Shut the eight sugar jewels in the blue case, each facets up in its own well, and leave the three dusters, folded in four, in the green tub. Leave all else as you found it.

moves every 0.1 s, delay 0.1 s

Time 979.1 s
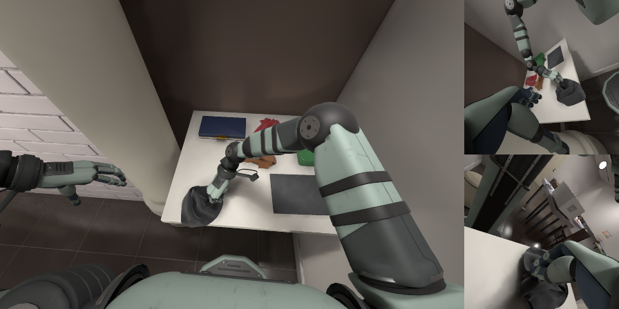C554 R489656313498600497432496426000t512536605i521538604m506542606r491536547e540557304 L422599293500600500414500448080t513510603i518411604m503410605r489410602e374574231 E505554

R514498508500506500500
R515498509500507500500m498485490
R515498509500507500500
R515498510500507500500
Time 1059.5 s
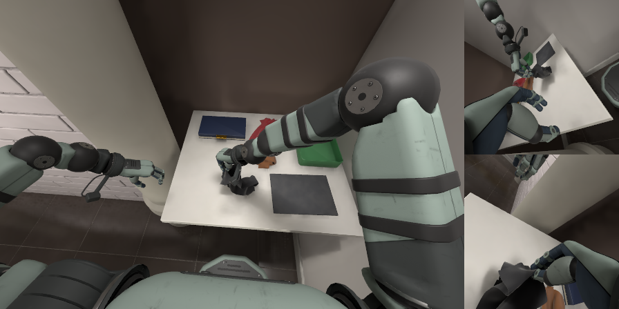C554 R493641336499600500422499562000t510533605i520541605m505545606r491536547e545536296 L434631315500600500406500466039t513487605i520435606m505435605r492466556e374573254 E505554

R486513500500496500500
R485513500500495500500
R485511500500495501500
R485509501501494501500e498518507
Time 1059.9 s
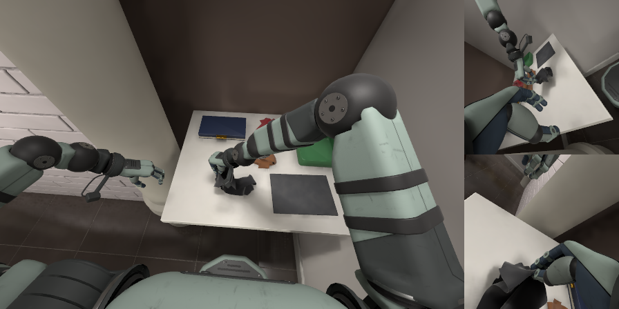C554 R486647336500600500418500557000t510533605i520541605m505545606r491536547e540542298 L434631315500600500406500466039t513487605i520435606m505435605r492466556e374573254 E505554

R486508501501494500500e502519508
R487507501500494500500
R486506501500493500500
R485505500500493500500e495515504
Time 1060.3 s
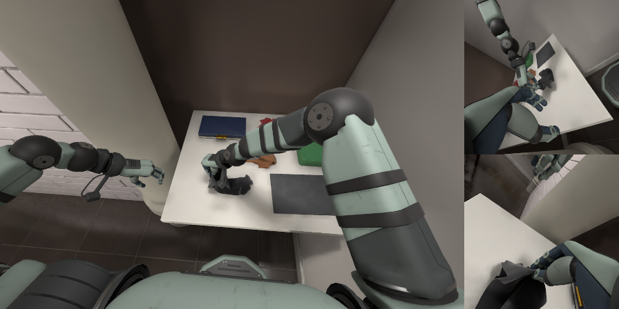C554 R479651337499600500413499549000t510533605i520541605m505545606r491536547e539549301 L434631315500600500406500466039t513487605i520435606m505435605r492466556e374573254 E505554

R485505500500493500500e499517505
R486506501500493500500e496517504
R487506501501493500500e494517503
R486506501501493501500e495518503
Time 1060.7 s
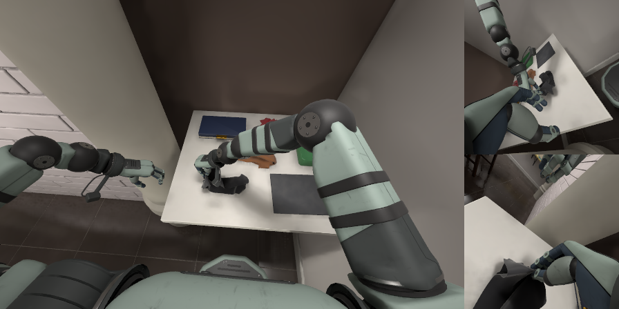C554 R472654338500600500408500539000t510533605i520541605m505545606r491536547e538556303 L434631315500600500406500466039t513487605i520435606m505435605r492466556e374573254 E505554

R485506501500493501500e493519502
R486506501500492500500e491518501
R486506500501492500500e492519501
R486505501501493500500e491518500
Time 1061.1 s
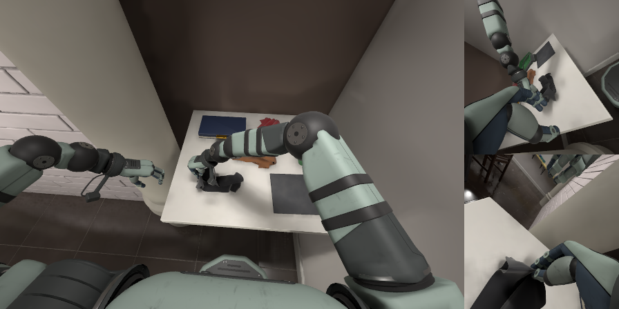C554 R466657339499600500404499528000t510533605i520541605m505545606r491536547e535563303 L434631315500600500406500466039t513487605i520435606m505435605r492466556e374573254 E505554

R489505500500495500500e492516499
R492503500500496500500e494513499
R497501499
hold
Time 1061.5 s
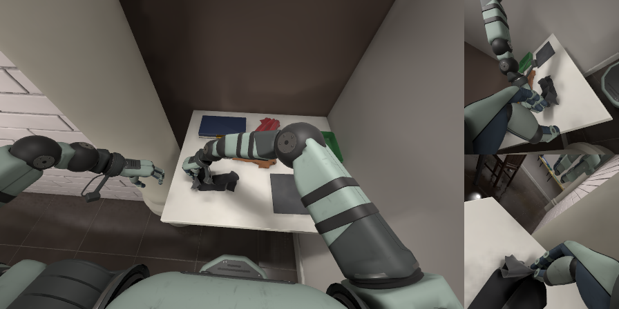C554 R460660339500600500402500520000t510534605i520541605m505545606r491536547e532569303 L434631315500600500406500466039t513487605i520435606m505435605r492466556e374573254 E505554

hold
R501499499
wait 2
R500502499500499500500
R500504499500497500500
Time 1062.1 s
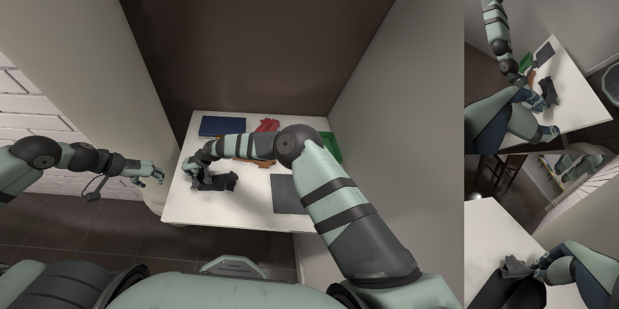C554 R460660339500600500402500520000t510534605i520541605m505545606r491536547e532570303 L434631315500600500406500466039t513487605i520435606m505435605r492466556e374573254 E505554

R500505499500497500500
R500505499500497500500
R500505499500497500500
R500504499500497500500
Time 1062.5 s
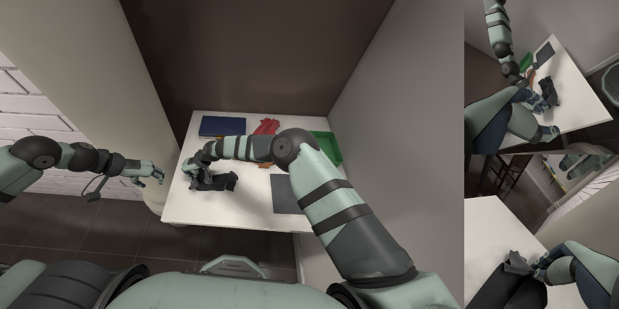C554 R460662339500600500401500515000t510534605i520541605m505545606r491536547e531572303 L434631315500600500406500466039t513487605i520435606m505435605r492466556e374573254 E505554

hold
R501500498
hold
R501500499
hold
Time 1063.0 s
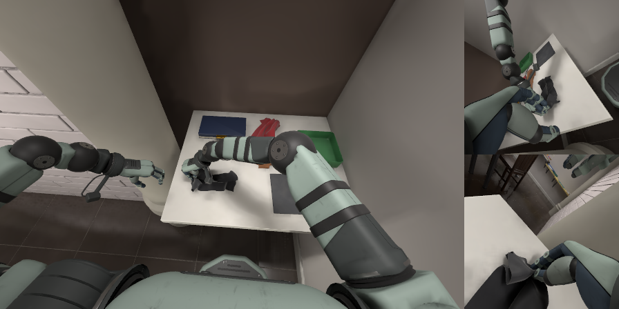C554 R459664339500600500401500513000t510534605i520541605m505545606r491536547e530574303 L434631315500600500406500466039t513487605i520435606m505435605r492466556e374573254 E505554

hold
hold
hold
hold
hold
R501500499
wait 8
R501500499
hold
hold
hold
